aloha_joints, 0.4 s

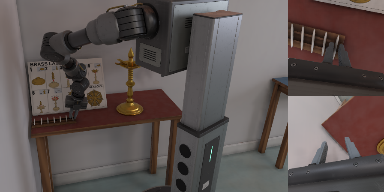R joints 86 51 -124 115 -51 -35 107, 466 -361 866, 31 -8 -95, -61 75 -26, 46. L joints 70 24 -123 81 -41 -30 -61, 542 254 728, 31 10 -95, -40 -89 -22, 14. Torso joints 816. Base. Camera -706 910 1496, 66 -62 -42, -67 -74 4
[1.218, 0.425, -2.144, 1.410, -0.715, -0.530, -1.056, 0.13, 1.505, 0.885, -2.158, 2.015, -0.893, -0.604, 1.871, 0.42, 0.816, 0.000, 0.000, 0.000]

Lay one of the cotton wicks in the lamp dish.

[1.220, 0.426, -2.143, 1.412, -0.717, -0.530, -1.055, 0.00, 1.505, 0.885, -2.158, 2.014, -0.893, -0.604, 1.871, 0.42, 0.816, 0.000, 0.000, 0.000]
